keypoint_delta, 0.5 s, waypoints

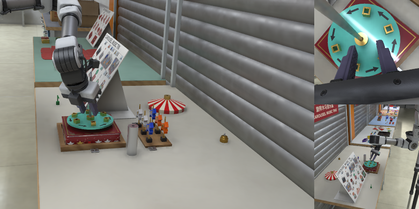R -188 405 1122, 18 83 53, 94 0 -33, 33. Base. Camera 509, 2 31 95, 100 -7 0

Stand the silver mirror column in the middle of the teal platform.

R600483416481508491511508481 B500500500
